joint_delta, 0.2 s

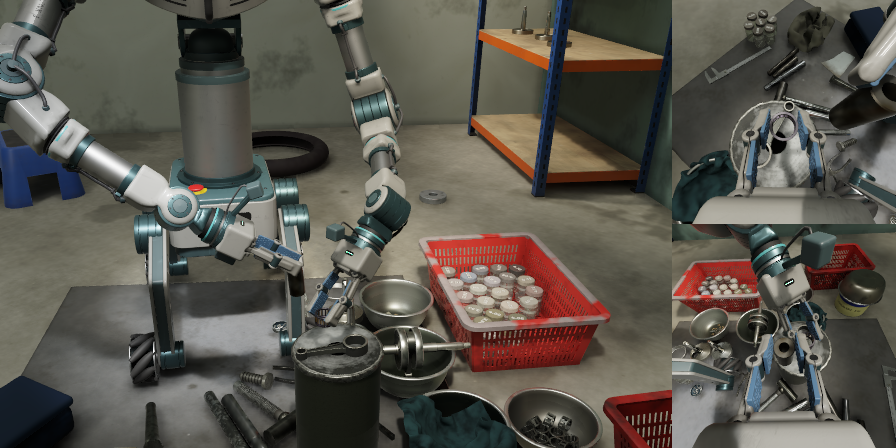R joints 82 19 -115 81 -159 -8 -146, 459 114 392, 6 86 -50, 100 -7 0, 28. L joints 24 20 -14 83 62 -50 114, 509 164 313, 38 -61 -69, -84 -54 0, 35. Torso joints 70. Camera 1444 1 906, -90 18 -41, 19 98 0

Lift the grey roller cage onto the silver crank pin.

R516485476484560465456472 L518527481489559448422490
